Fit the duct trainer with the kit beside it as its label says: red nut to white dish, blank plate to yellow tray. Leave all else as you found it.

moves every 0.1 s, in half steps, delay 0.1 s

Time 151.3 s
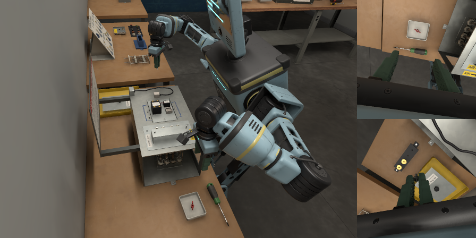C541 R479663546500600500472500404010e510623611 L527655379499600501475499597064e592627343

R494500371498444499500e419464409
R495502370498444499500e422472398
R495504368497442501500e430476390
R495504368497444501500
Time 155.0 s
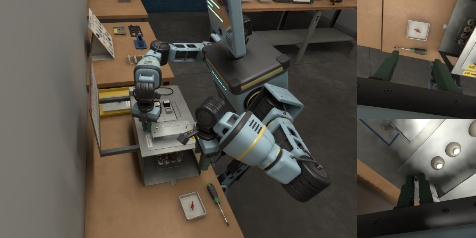C541 R475684442500600500595500470010e484628518 L527655379499600501475499597064e592627343

hold
hold
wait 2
R499500502500532500500
R499500502500568500500
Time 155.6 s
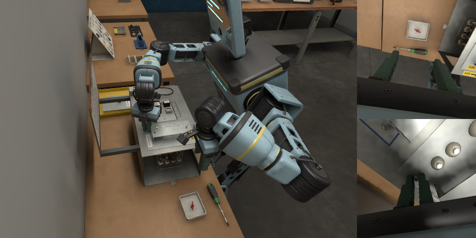C541 R475684442500600500594500467010e484628518 L527655379499600501475499597064e592627343

R499500502500594500500e500492504
R499500502500610500500
R499500502500618500500e501488503
R499500502500618500500
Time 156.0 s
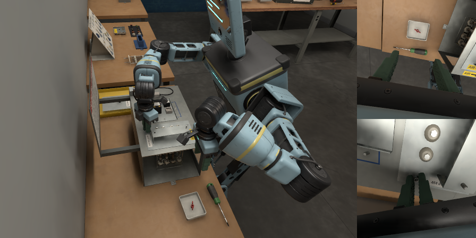C541 R475684442500600499548500412010e484626519 L527655379499600501475499597064e592627343

R500500500500618500500e503486499
R500500500501618498500
R500500500501618498500
R500500500503620499500e504490497
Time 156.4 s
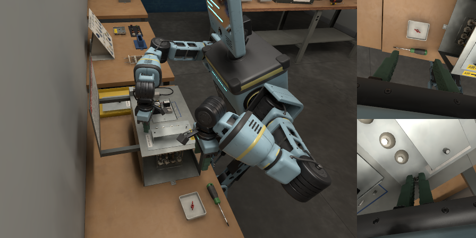C541 R475684442500600499462499408010e484624519 L527655379499600501475499597064e592627343

R500500500502620501500
R500500500502618501500e504484500
R500500500500618500500
R498500499500620500500e504484500
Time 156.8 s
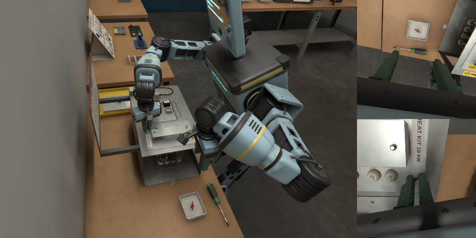C541 R475684442500600500404500472010e485621518 L527655379499600501475499597064e592627343

R498500499500618500500
R498500499500618500500e505482498
R498500499500620500500
R498500499500620500500e505480494
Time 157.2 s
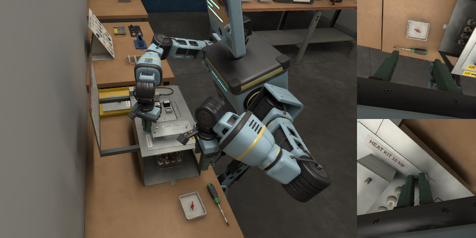C541 R475684442500600500418500557009e486618518 L527655379499600501475499597064e592627343

R496500498500618500500
R496500500500618500500e508482493
R496500500500620500500
R496500500500620500500e510478493
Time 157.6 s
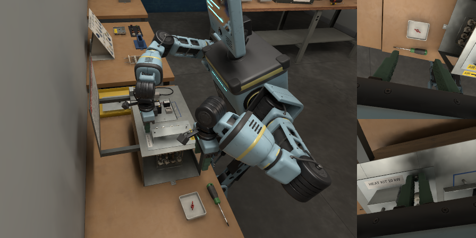C541 R476684442500600500493500600010e488614517 L528655379499600501475499597064e592628343

R496500500500618500500
R496500500502616501500e513476491
R495500502502602501500
R496500503502578501510
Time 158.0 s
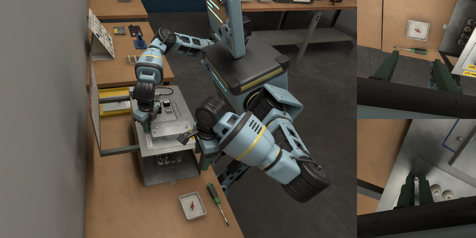C541 R476684442500600500572500569010e490609515 L527655379499600501475499597064e592627343

R496500503500526500500
R497500501499470502500
R500500500499424502500e494510504
R503500499500396500500
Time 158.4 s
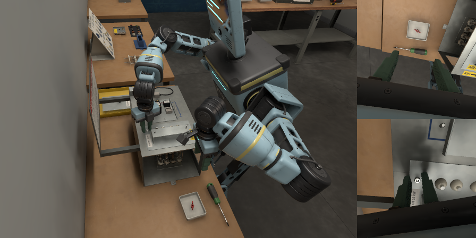C541 R475684442500600499575501566020e490610516 L527655379499600501475499597064e592627343

R500500500500384500500e491518505
R500500500500382500500
R500500500500382500500
R500502500500380500500e491520505
